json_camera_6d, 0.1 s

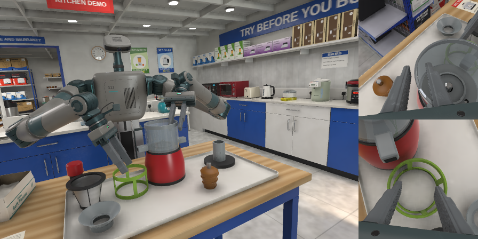R -192 165 730, 50 85 18, 4 18 -98, 61. L -16 27 779, -14 80 -59, -97 2 25, 28. Camera 390, -7 -98 -19
{"right": {"position": [-0.192, 0.165, 0.730], "rotation": [0.866, -0.496, -0.058, 0.039, 0.183, -0.982], "gripper": 0.061}, "left": {"position": [-0.016, 0.027, 0.779], "rotation": [-0.213, -0.603, -0.769, -0.967, 0.019, 0.253], "gripper": 0.028}}

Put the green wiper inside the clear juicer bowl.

{"right": {"position": [-0.185, 0.185, 0.735], "rotation": [0.866, -0.497, -0.058, 0.038, 0.182, -0.983], "gripper": 0.061}, "left": {"position": [-0.016, 0.013, 0.777], "rotation": [-0.209, -0.603, -0.770, -0.968, 0.018, 0.249], "gripper": 0.028}}
